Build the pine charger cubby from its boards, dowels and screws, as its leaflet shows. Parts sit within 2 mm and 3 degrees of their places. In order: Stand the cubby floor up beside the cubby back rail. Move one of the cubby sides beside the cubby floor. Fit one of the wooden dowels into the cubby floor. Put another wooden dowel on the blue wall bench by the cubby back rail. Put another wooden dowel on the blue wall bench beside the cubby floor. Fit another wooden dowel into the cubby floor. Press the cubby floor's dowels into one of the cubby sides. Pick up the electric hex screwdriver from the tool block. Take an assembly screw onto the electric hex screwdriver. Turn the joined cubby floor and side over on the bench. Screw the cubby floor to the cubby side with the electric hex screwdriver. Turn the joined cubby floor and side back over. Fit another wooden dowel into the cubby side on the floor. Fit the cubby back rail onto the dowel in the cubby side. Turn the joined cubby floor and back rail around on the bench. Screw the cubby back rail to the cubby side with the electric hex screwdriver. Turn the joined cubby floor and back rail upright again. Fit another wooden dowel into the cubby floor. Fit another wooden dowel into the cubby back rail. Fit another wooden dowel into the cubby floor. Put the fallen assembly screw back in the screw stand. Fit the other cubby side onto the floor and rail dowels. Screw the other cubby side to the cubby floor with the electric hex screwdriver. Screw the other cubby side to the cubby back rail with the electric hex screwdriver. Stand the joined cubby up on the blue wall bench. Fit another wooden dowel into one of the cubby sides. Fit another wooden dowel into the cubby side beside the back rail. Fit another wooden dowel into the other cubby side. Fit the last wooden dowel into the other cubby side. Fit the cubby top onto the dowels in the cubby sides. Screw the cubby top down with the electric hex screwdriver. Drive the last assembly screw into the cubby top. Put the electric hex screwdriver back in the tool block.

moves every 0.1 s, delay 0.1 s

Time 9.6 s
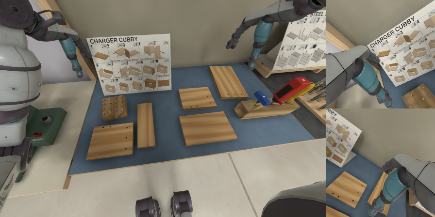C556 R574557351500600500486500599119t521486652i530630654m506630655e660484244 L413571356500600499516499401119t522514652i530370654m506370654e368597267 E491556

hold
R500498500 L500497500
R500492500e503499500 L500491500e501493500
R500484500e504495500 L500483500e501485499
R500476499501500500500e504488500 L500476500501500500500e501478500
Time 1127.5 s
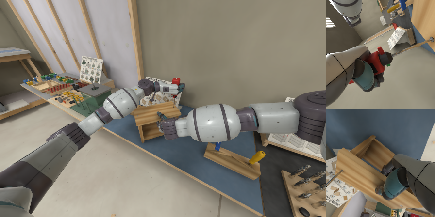C538 R494623388462499592500600501012t523540653i532572654m507573654e604548301 L532582420573505568432514572000t512444640i527462631m508457597e397601325 E518537

L500506499
hold
L500506499
L500507499
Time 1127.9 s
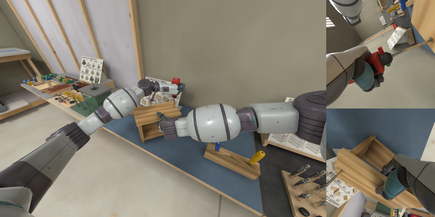C538 R494623388462499592500600501012t523540653i532572654m507573654e604548301 L532582420573506568431514571000t512444640i527462631m508457597e397600326 E518537

hold
L501507499
hold
L501507499
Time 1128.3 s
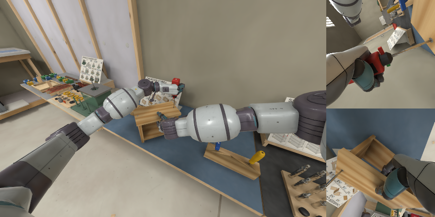C538 R494623388462499592500600501012t523540653i532572654m507573654e604548301 L532582420572506569431514571000t512444640i527462631m508457597e397600326 E518537

L500507499
L500507499
hold
L501504499
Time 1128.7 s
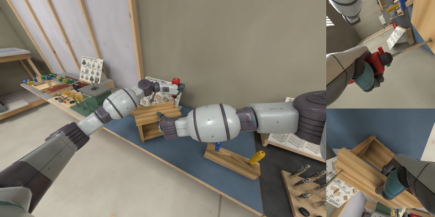C538 R494623389462499592500600501012t523540653i532572654m507573654e604548301 L532582420572506569431514571000t512444640i527461631m508457597e396600325 E518537

L501501499
hold
L500501498
L500501498
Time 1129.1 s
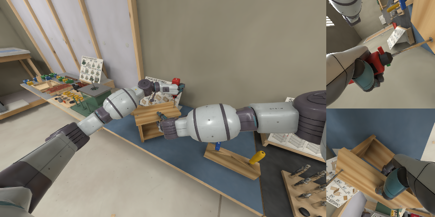C538 R494623388462499592500600501012t523540653i532572654m507573654e604548301 L532582420572506569431514571000t513444640i527461631m508457597e396600325 E518537

hold
L500501499
L499498500
L498494501
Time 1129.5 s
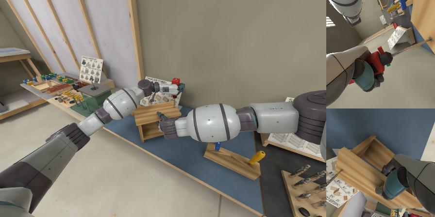C538 R494623388462499592500600501012t523540653i532572654m507573654e604548301 L532582419572505569431515571000t513444640i527461631m508457597e397601325 E518537

L498490501
L499484500
L499477499
L499472499
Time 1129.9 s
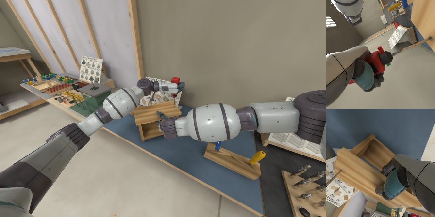C538 R494622388462499592500600501012t522540653i532571654m507572654e604547300 L531579420573504569432516571000t513444641i527461631m508457597e397601325 E518537

Rt510539482i497475488 L499477500
hold
Rt508538483i496473487m500489495
Ri493471486 L500499499500502502500
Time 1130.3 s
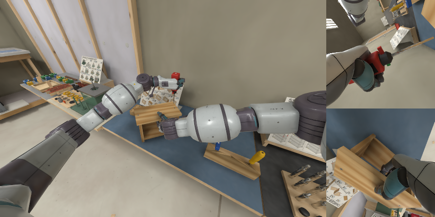C538 R494623388462499592500600501011t526540653i536572654m507572654e604548300 L531573420574504567433514573000t513444641i527462631m508457597e397597327 E518537

hold
Ri496472487
Rt505528489i498479491m500492496
Rt502510497i500493498m500497499
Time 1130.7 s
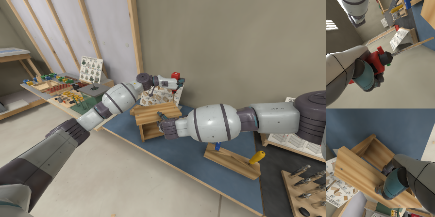C538 R494623388462499592500600501011t525541653i529572654m507573654e604548300 L531573420575505566434513574000t513444641i527462631m508457597e397596328 E518537

Rt500499500i502500500m501500500
Ri501500500m500501500
Rt500499500i501500500
Ri501500500m500501500
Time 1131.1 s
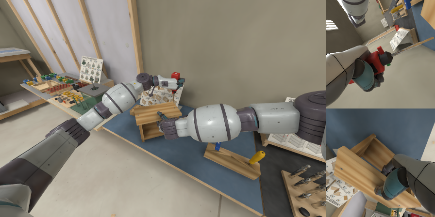C538 R494623388462499592500600501016t525539653i532575655m507575655e604548300 L531573420575505566434513574000t513444641i527462631m508457597e397596328 E518537

Rt500497500i501502500m500502500 L500499500
Rt498493500i500507499m500507499
Rt498491500i499511499m499512499
Rt497490501i498513500m499512500
Rt498492500i498511500m499510500
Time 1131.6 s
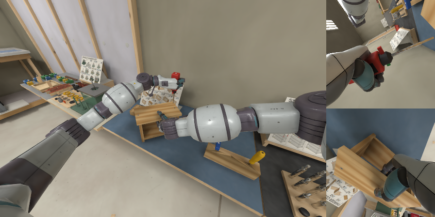C538 R494622388462499592500600501028t524533653i532581654m507581654e604548300 L531573420575505566434513574000t513444641i527462631m508457597e397596328 E518537

Ri499506500
hold
hold
hold
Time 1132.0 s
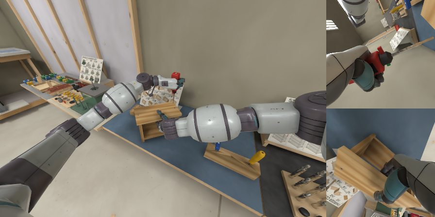C538 R494623388462499592500600501046t522525653i530591654m506591654e604548300 L531573420575505566434513574000t513444641i527462631m508457597e397596328 E518537

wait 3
R501500497
R506499485
R512499472
R516499464
R517499462
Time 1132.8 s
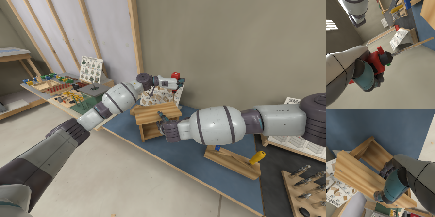C538 R496622382461499592500600501046t522525653i530591654m506591654e608548298 L531573420575505566434513574000t513444641i527462631m508457597e397596328 E518537

R516499463
R514499466e519499486
R509500478e511498492
R504499492e504499497
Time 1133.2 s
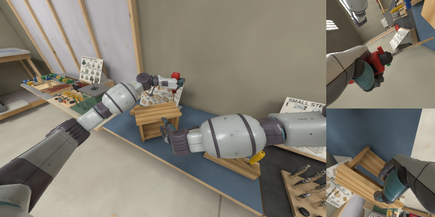C538 R503622367461499592500600501046t522525653i530591654m506591654e617549292 L531573420575505566434513574000t513444641i527462631m508457597e397596328 E518537

Re500501500
hold
hold
hold
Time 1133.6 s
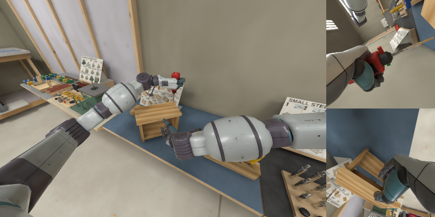C538 R504622365462499592500600501046t522525653i530591654m506591654e618548291 L531573420575505566434513574000t513444641i527462631m508457597e397596328 E518537

E492503
E468510
E434520
E401530
E381536
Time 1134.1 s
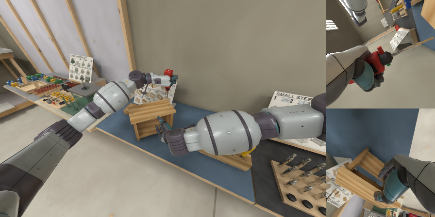C539 R490621365453499588500600501046t522525653i530591654m506591654e611547303 L512572422568505573427513568000t513444641i527462631m508457597e388596318 E513539

E379537
E396532
L500499499499499500500 E430522
hold
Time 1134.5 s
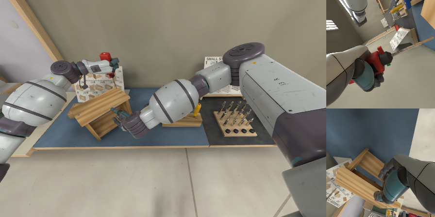C548 R427618347417499556499600501046t522525653i530591654m506591654e564544348 L421569408527505596404513526000t513444641i527462631m508457597e359592257 E485547

hold
hold
hold
hold
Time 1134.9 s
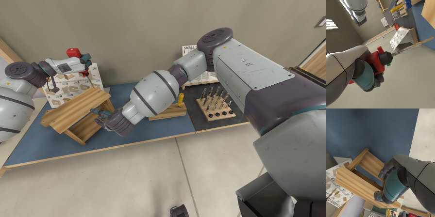C550 R413617337411499545499600501046t522525653i530591654m506591654e548543356 L398568397514505599402514513000t513444641i527462631m508457597e356591239 E478549

hold
R510493500494505499500
R521485500488511499500
R526480501485513499500
R526481501485513499500 L501499500
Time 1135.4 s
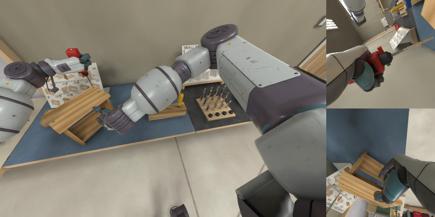C550 R418614338415505553500600490046t522525653i530592654m506591654e551541356 L398568396514505599402514513000t513444641i527462631m508457597e356591239 E478549

R525480502485513499500
R525481502485514499500
R525481503485514499500
R525480502485513499500
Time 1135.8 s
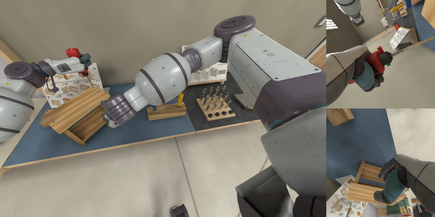C550 R429607339427519565497595469046t522525653i530592654m506591654e559535356 L398568397514505599402514513000t513444641i527462631m508457597e356591239 E478549

R525479503485513499500
R525480502484514499500
R525481503485514499500
R525481504485513499500
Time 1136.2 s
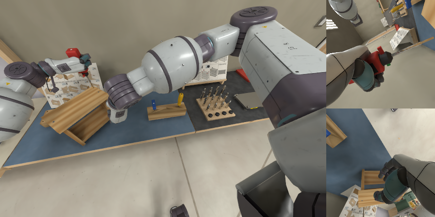C550 R440599340440534572490586451046t522525653i530592654m506591654e569529354 L398568397514505599402514513000t513444641i527462631m508457597e356591239 E478549

R525480504485513499500e524484493
R525480504484514499500
R525480504484514499500
R525481504485513499500
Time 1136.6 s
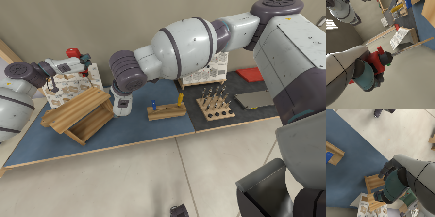C550 R450593341454551573480574436046t522525653i530592654m506591654e579524352 L398568397514505599402514513000t513444641i527462631m508457597e356592239 E478549

R525481505485513499500
R525481505485514499500
R525480505485514499500
R525480505485513499500e523494490
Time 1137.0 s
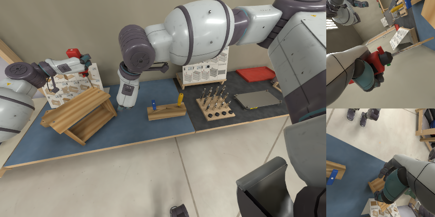C550 R461585343468566568468560427046t522525653i530592654m506591654e590521349 L398569397514505599402514513000t513444641i527462631m508457597e356592239 E478549

R525481505484513499500e524493489
R525481506484514499500 Le501502501
R525480506485514499500
R526483505485514498500
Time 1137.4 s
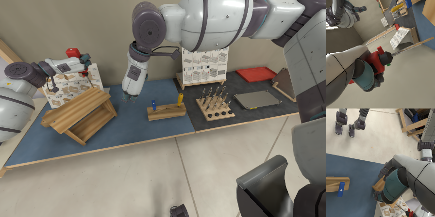C550 R472578344480580557454543422046t522525653i530592654m506591654e600519344 L398568397514505599402514513000t513444641i527462631m508457597e356592240 E478549

R525479506485514499500e521498489
R526481506484513499500e522498488
R526482506484513499500
R526481506485513499500
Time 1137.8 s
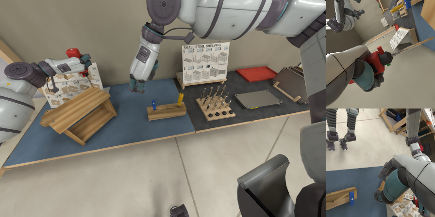C550 R483570345490591541440527425046t522525653i530592654m506591654e610519340 L398568397514505599402514513000t513444641i527462631m508457597e357593239 E478549

R526484506485514498500
R525482507485514498500 L500500500
R525481506485513499500e519500488
R526482506485513499500e519501488
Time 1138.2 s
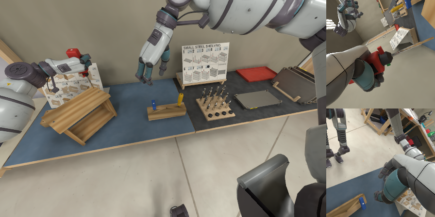C550 R494563347497598522427512433046t522525653i530592654m506591654e618520335 L398568397514505599402514513000t513444641i527462631m508457597e357593239 E478549

R526483506485513499500e518503488
R525484506486512498500e517503489
R516490504491508499500
hold
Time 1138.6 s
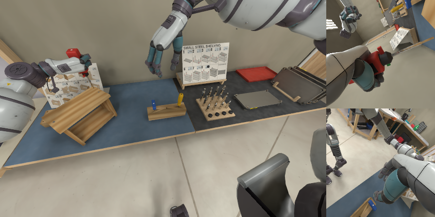C550 R504557348500600502416501446046t522525653i530591654m506591654e625522330 L398568397514505599402514513000t513444641i527462631m508457597e356593240 E478549

hold
R499500500
L502498499
L516492499
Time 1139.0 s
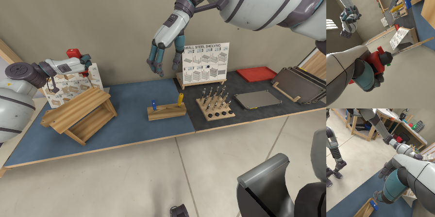C550 R505557348500600500416500446046t522525653i530592654m506591654e627522329 L398569397514505599402514513000t513444641i527462631m508457597e357593240 E478549

L531486499
L545488499
L552495498499501501500
L556500498
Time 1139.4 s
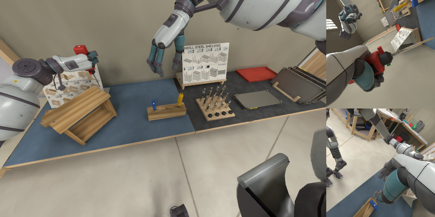C550 R504557348500600501416500446046t522525653i530592654m506591654e627522329 L411565397514505599402514513000t513444641i527462631m508457597e356591241 E478549

L556499498
L556500498
L555501497
L555503497498501500500
